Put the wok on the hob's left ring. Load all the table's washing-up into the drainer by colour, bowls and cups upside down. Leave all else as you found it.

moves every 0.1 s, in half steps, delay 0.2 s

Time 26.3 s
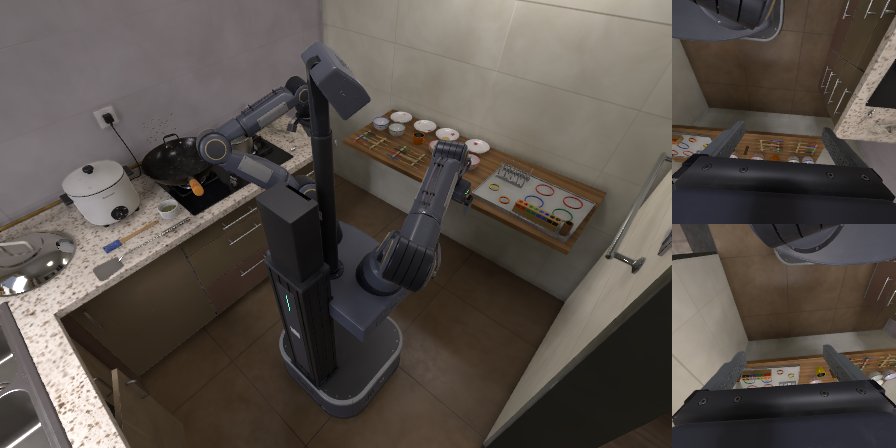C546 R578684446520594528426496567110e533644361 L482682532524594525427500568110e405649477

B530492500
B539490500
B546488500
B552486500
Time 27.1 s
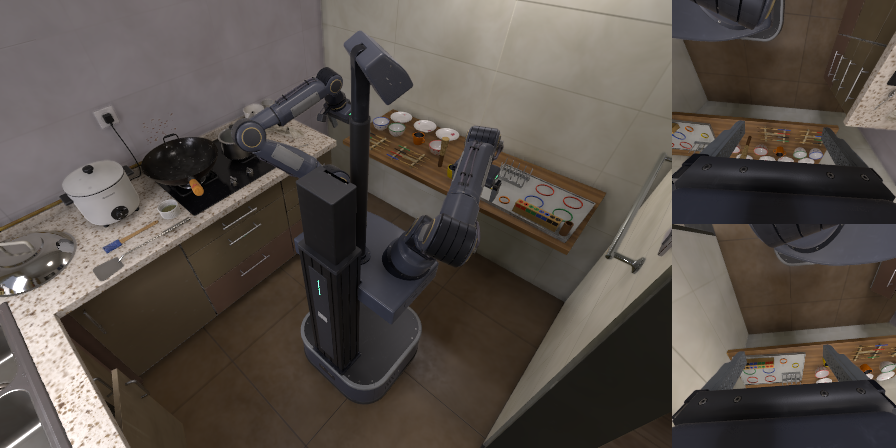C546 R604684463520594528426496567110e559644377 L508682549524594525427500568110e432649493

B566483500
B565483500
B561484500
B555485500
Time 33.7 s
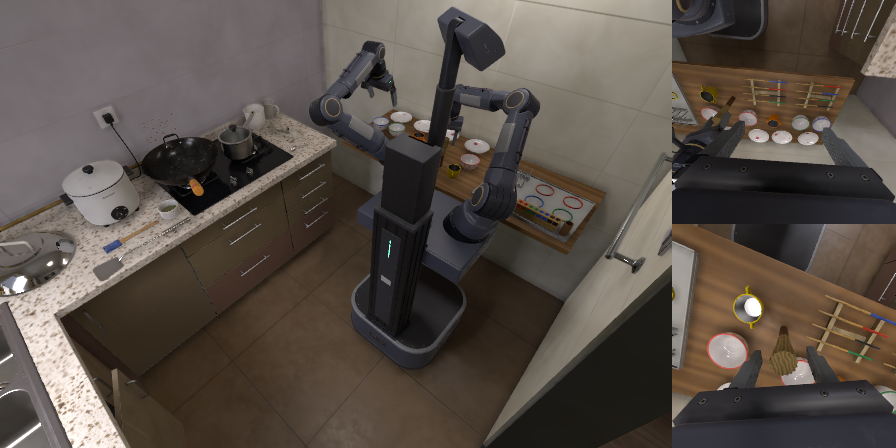C546 R616732598500600500405500531056e652653532 L545682606524594525427500568110e487651531

R501498498
hold
R501498498502500501493
hold
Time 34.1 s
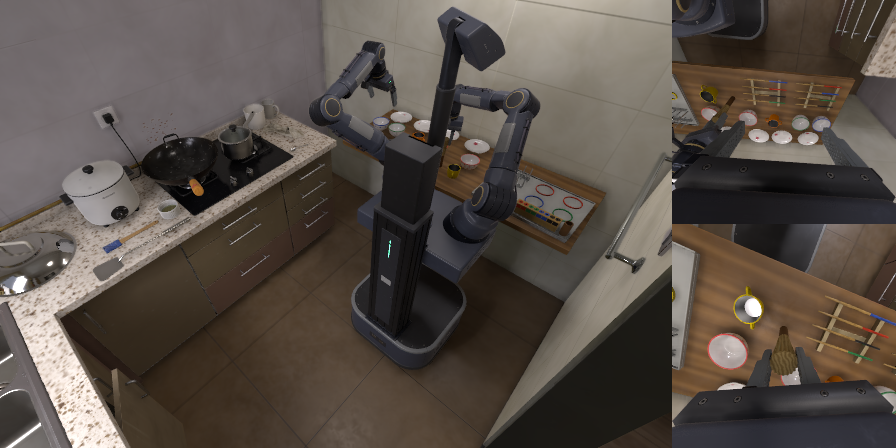C546 R616732598500600500405500531032e652653532 L545682606524594525427500568110e487651531

R499498497500500500500
hold
hold
hold
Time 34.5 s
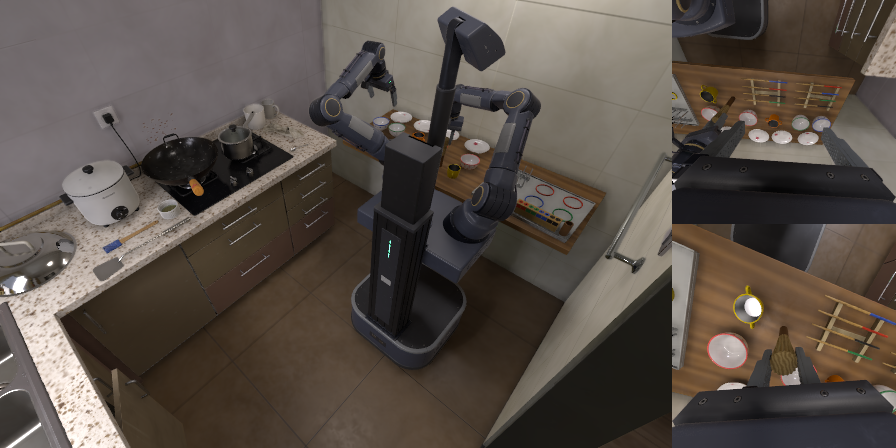C546 R616732598500600500405500531032e652653531 L545682606524594525427500568110e487651531

R502470496
R501438498
R501412498500504500500
R502404494500508500500
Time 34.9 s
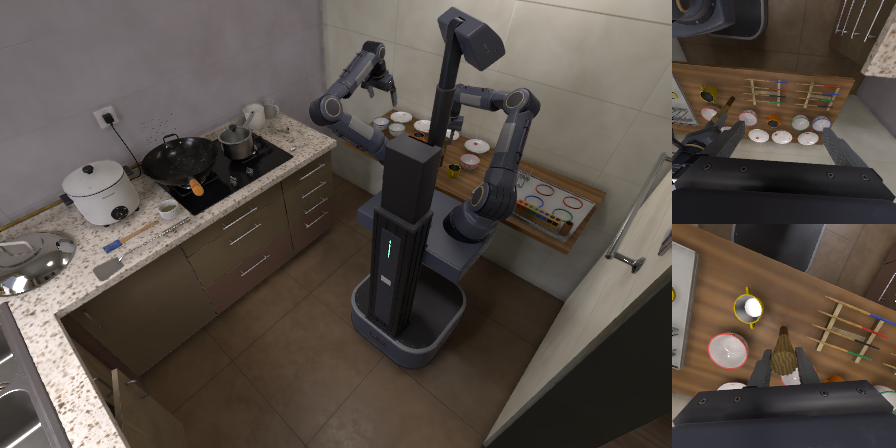C546 R616730598500600500405500531032e652652531 L545682606524594525427500568110e487651531

R515402480500510500500
R528406464500510500500e514466456
R546432441500510500500e533464440
R562458424500510500500
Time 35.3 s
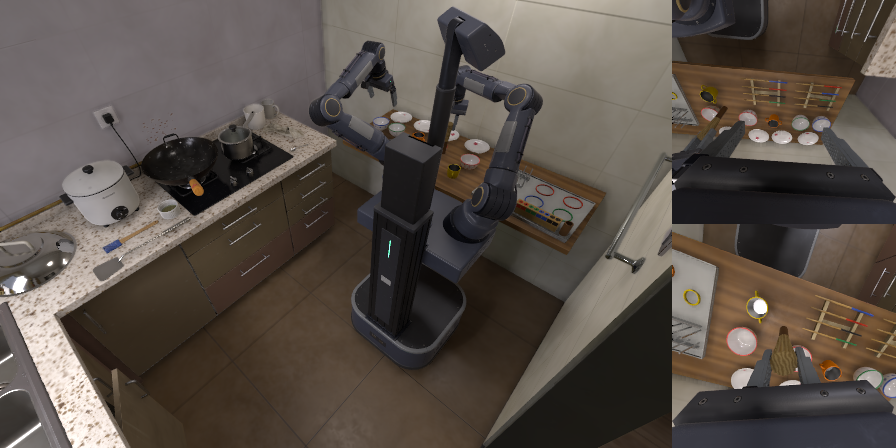C546 R617710597500600500407500536032e650646525 L545682606524594525427500568110e487651531

R569480416500510500500
R567494415498508499500
R571502412498508499500
R571502412500510500500
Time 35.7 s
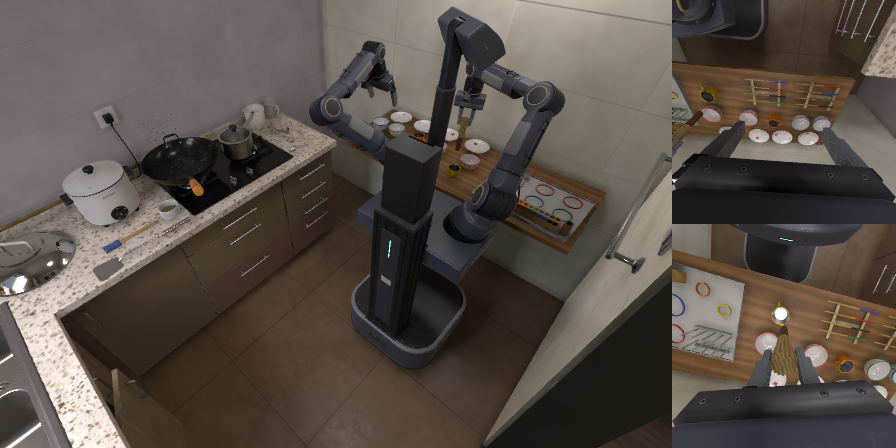C546 R629700582500600501409499542032e658638509 L545682606524594525427500568110e487651531

R571502412500510500500
R571500412500510500500 L503500497500500500466
R569500416498510499500 L524510490499498502500
R569502416498510499500 L545524484497494503500
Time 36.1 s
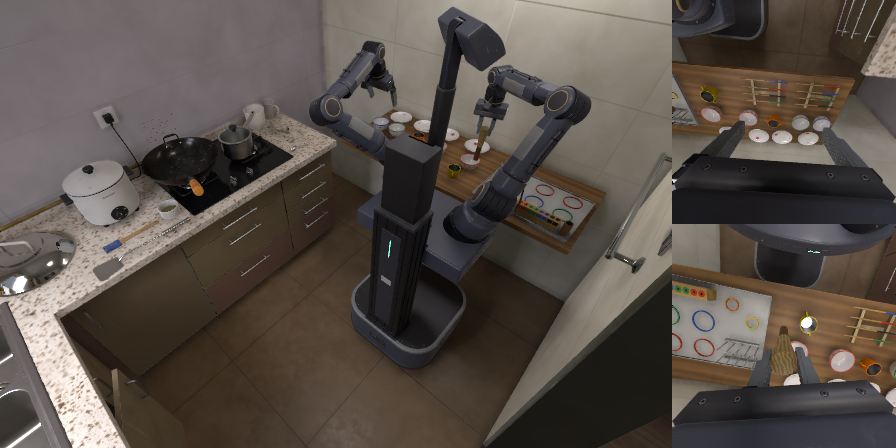C546 R644701564500600501413500549032e663632488 L545682606524594525427500568110e487651531

R570502414500510500500 L563534478494492504500
R569502416500510500500 L576540473492492503500
R569502416498510499500 L581544471492490503500
R569502416498510499500 L586546471491490505500
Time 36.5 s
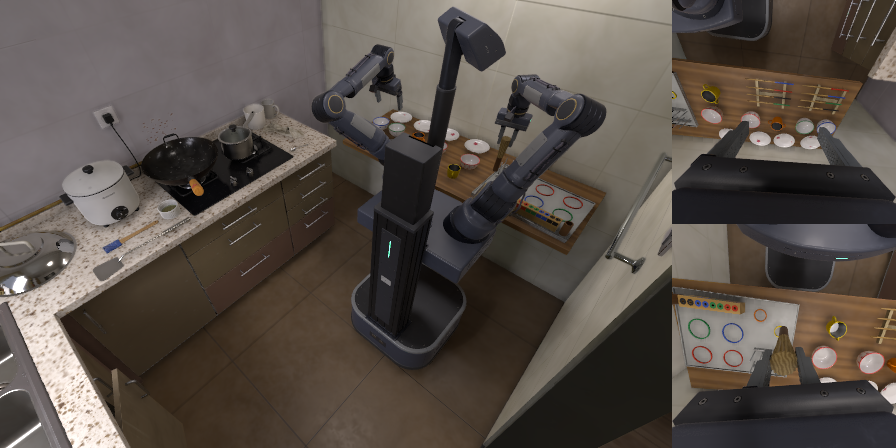C546 R659701545500600501417500555032e660628468 L553687603521595523425501566091e491648532

R570502414500510500500 L588548469491490505500
R570502414500508500500 L588546471492490503500
R571502412498510499500 L588546471492490503500
R570500414498510499500 L588548471491490505500
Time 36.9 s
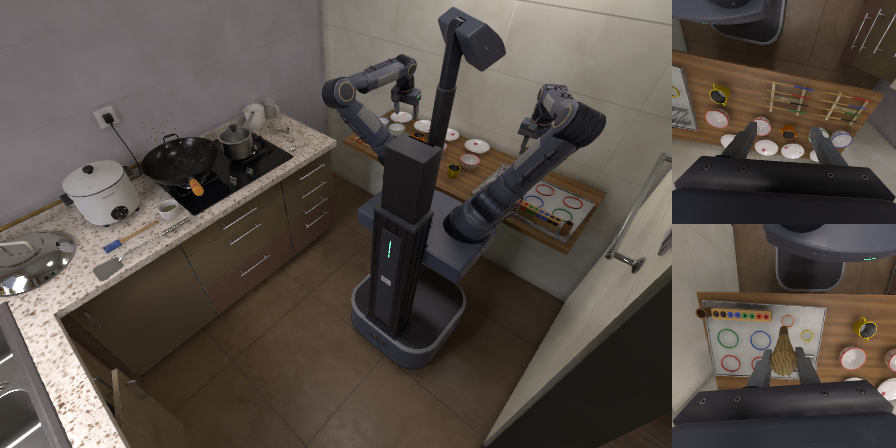C546 R673702529500600500420500561032e651626454 L569696598516597519420501560076e500639539

R567500417498510499500 L586546471492490503500
R570502414498510499500 L588546469492490503500
R569506416501510498500 L586546471492490503500
R569508418501510498500 L587546473492490503500
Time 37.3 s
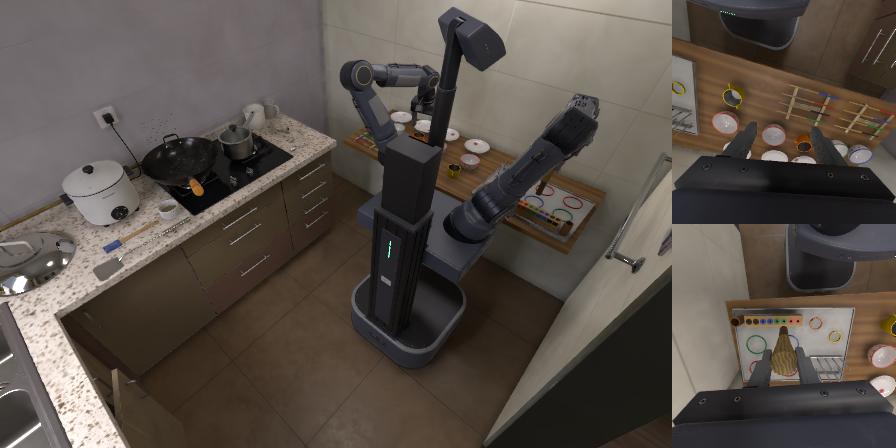C546 R689702508500600500426500567032e643626448 L591708591510599514415501553076e516630550

R563516426498508499500 L585546472492490503500
R555524434498508499500 L585550472491490505500
R541530454 L576558473492490503500
R526530469 L566566476492490503500e606508527
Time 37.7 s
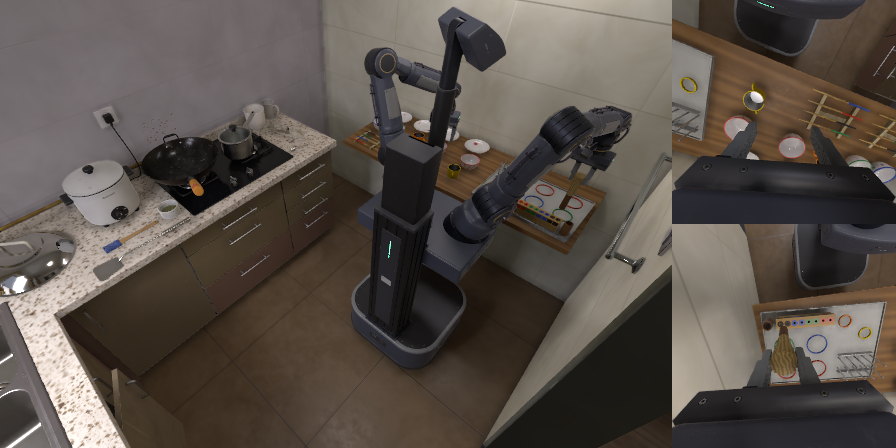C546 R704705491500600500430500572032e642625449 L610718584505599508411501546076e538625563

R513518484 L551570482492492503500e597512523
L535570489495492502500
L516562494496494500500
R496498500 L503548497497496501500
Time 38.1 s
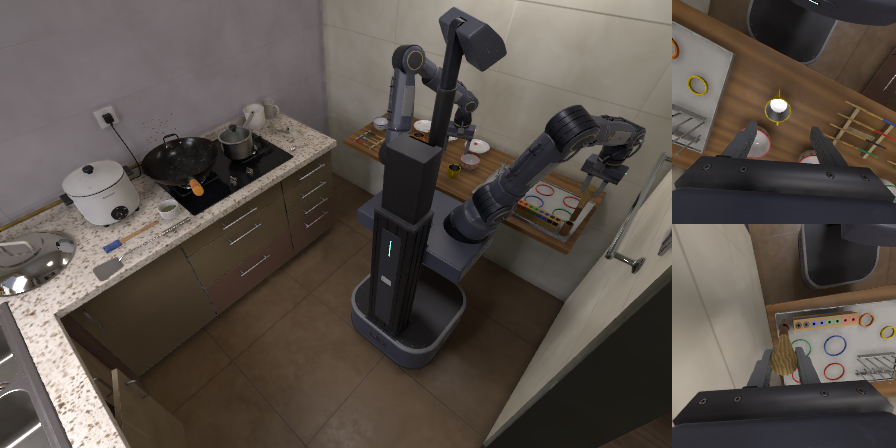C546 R711711483500600500432500573032e645626450 L625732579501600503408500539076e561627570

L498526499
hold
hold
hold
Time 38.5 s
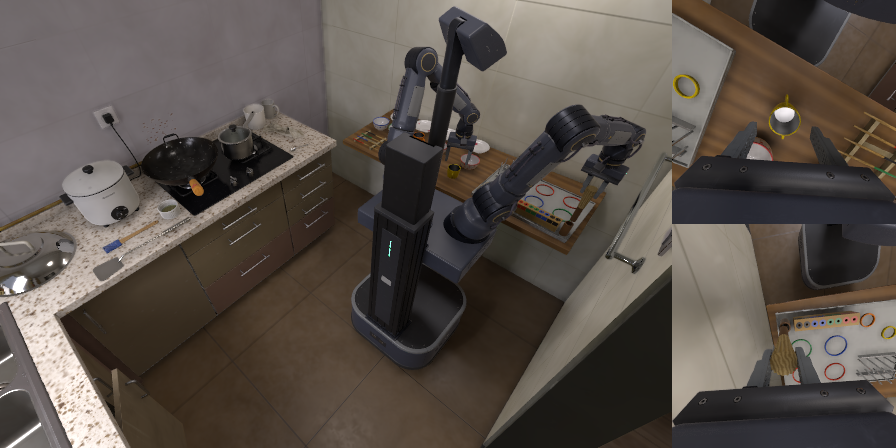C546 R711711483500600500432500573032e645626450 L627743578499600500407499536076e571630572

L497500501
hold
R497498503
hold
hold
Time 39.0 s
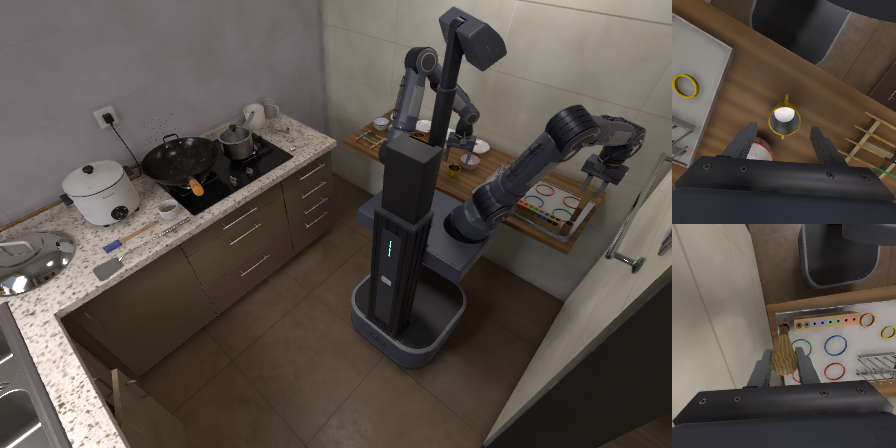C546 R711711483500600500432500573032e645626450 L627743578500600500407500536076e571630573

hold
R494506498
R491514496
R493516497
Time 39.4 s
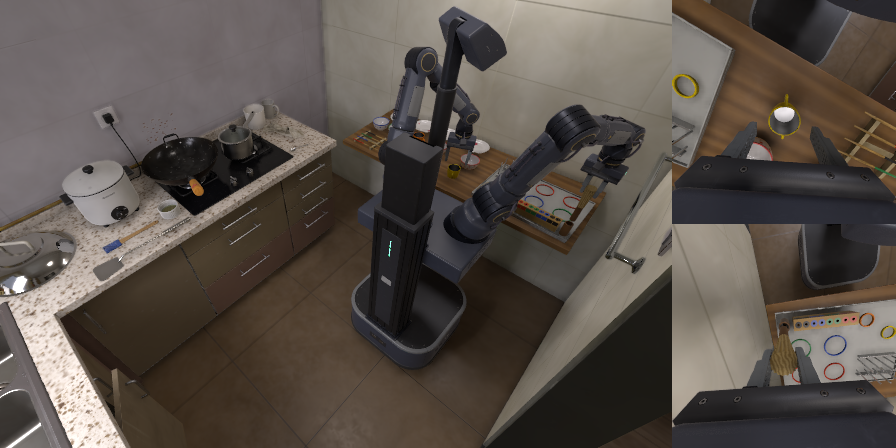C546 R711711484500600500432500573032e645626450 L627743578500600500407500536076e571630573

R496516498
R498516499499500502500
R498512499
hold
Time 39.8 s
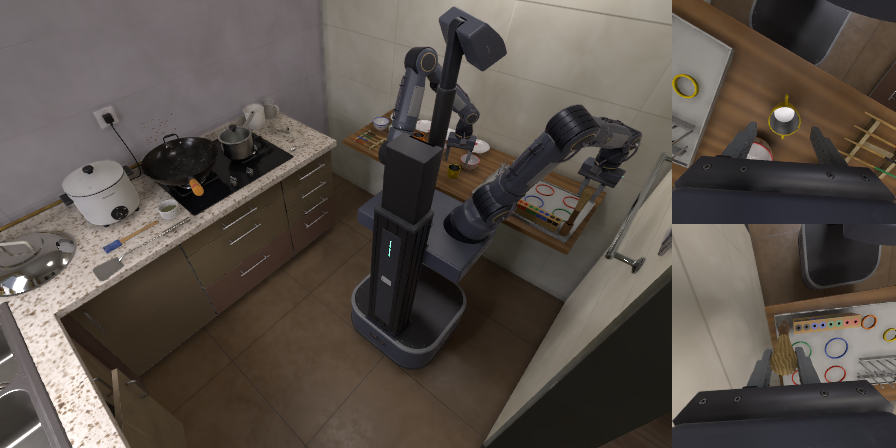C546 R710714483500600500432500573032e645626450 L627743578500600500407500536076e571630573

R498504499
hold
hold
hold
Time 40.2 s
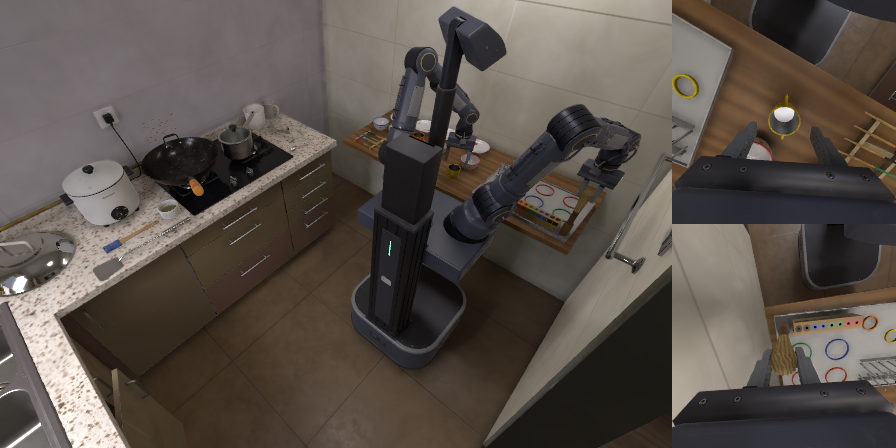C546 R710716483499600500432500573032e646626451 L627743578500600500407500536076e571630573

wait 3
R497502497
R496502498
R496502500
R497502503
R499502502
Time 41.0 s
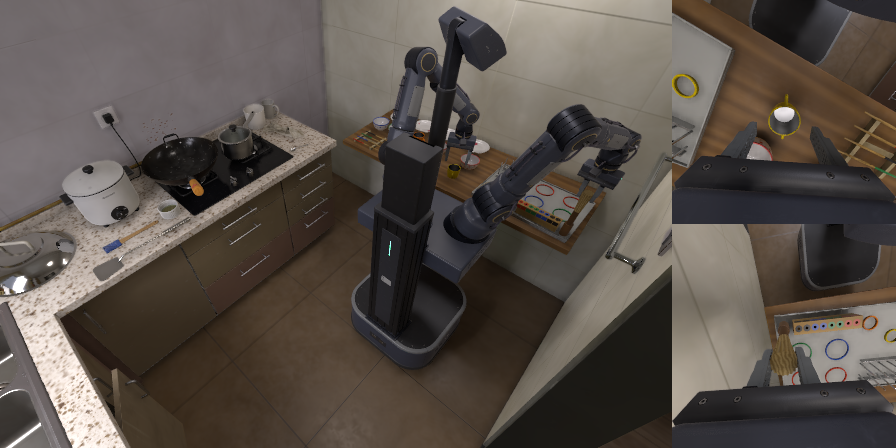C546 R710716483499600500432500573032e646626451 L627743578500600500407500536076e571630573

R500502500
R500502500
R501502498
hold
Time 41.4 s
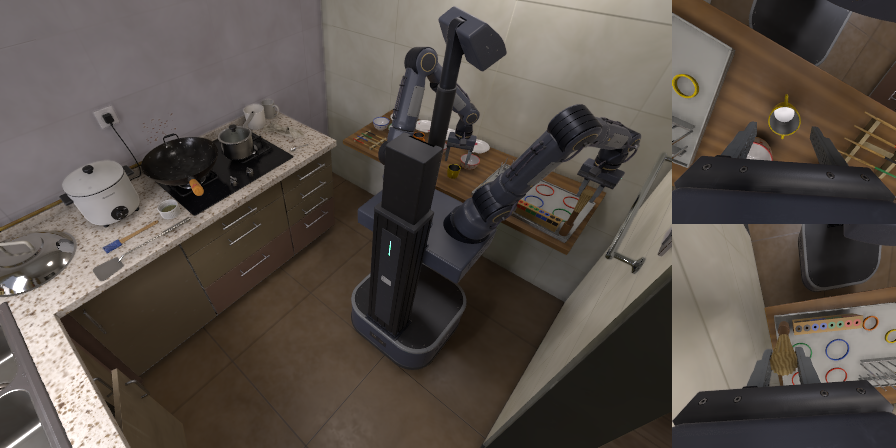C546 R710716483499600499432500573032e647626451 L627743578500600500407500536076e571630573

R500502496
R498502495
hold
R495502496
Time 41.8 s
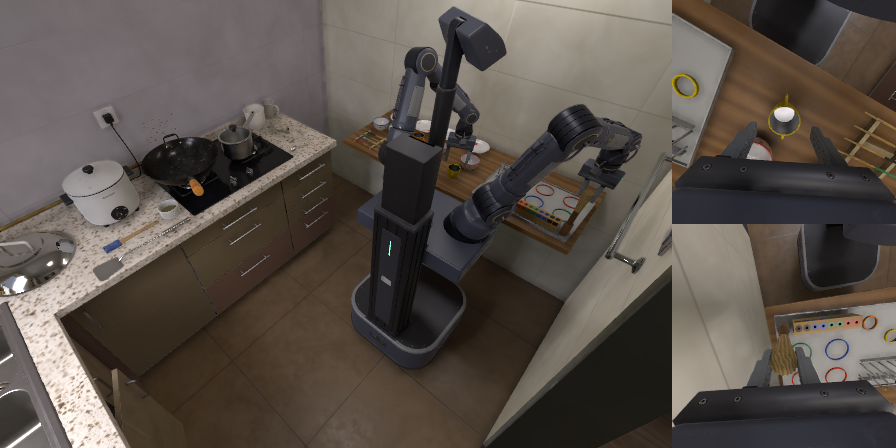C546 R710716483499600500432499573032e647626451 L627743578500600500407500536076e571630573

R495502496
R495502496
R495502496
R494502500
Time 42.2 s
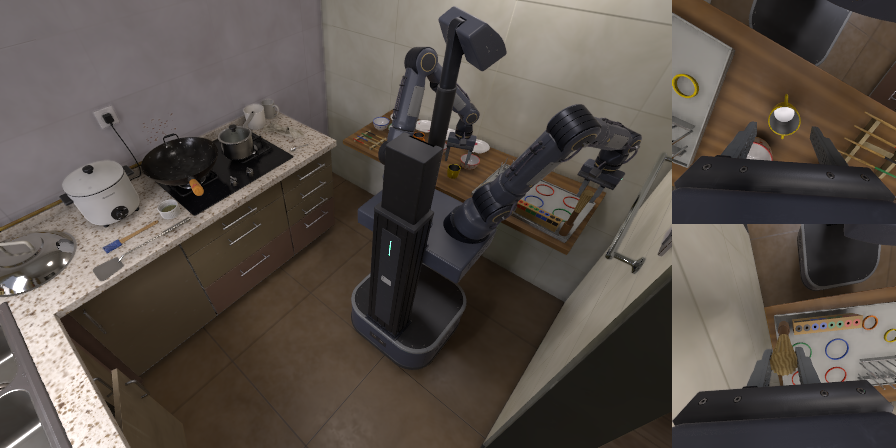C546 R710715483500600500432499573032e646626451 L627743578500600500407500536076e571630573

hold
R494504504
R496504505
R498504506
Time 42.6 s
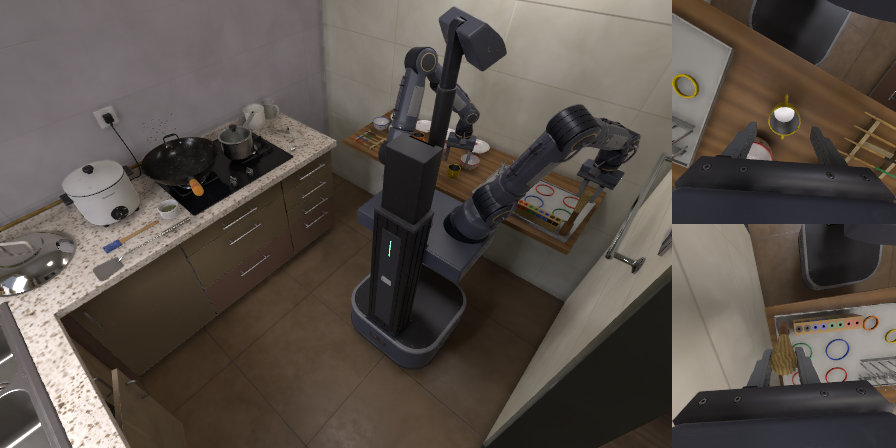C546 R710715483500600500432500573032e645626450 L627743578500600500407500536076e571630573

R498502506
R498502506
R501502503
R502502501
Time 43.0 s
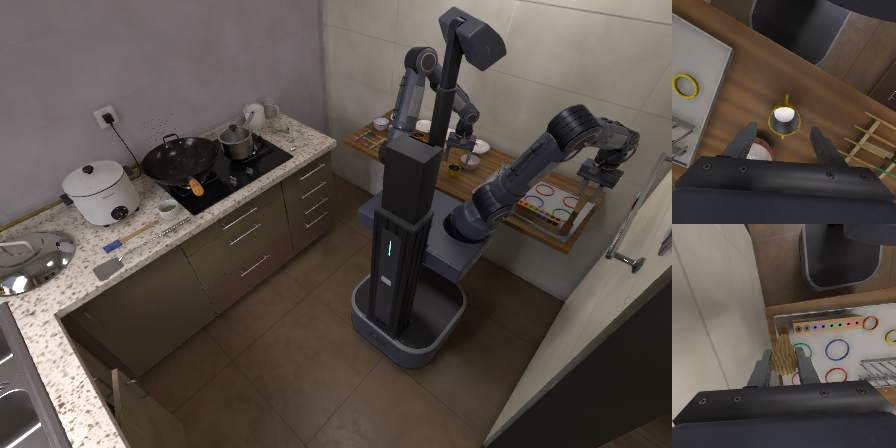C546 R710715484499600499432501573032e646626451 L627743578500600500407500536076e571630573

R503502499
R501502498
R502502496
R502502496
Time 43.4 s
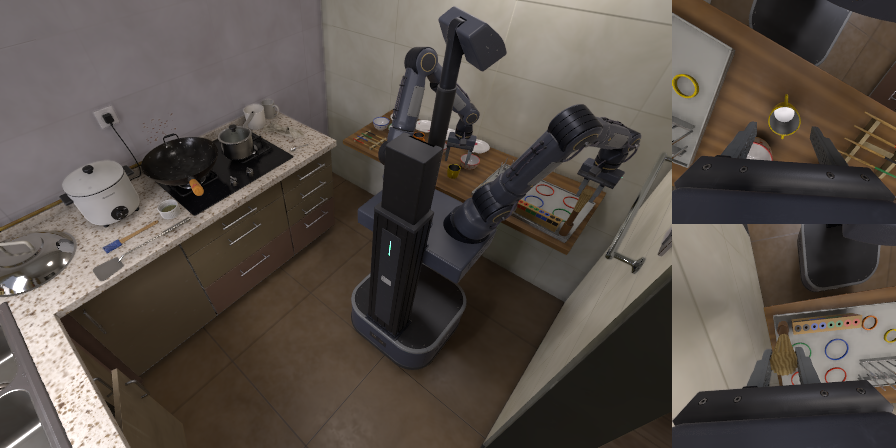C546 R710716484499600499432500573032e647626451 L627743578500600500407500536076e571630573

R502502494
R496500498
hold
R496500500501500498500
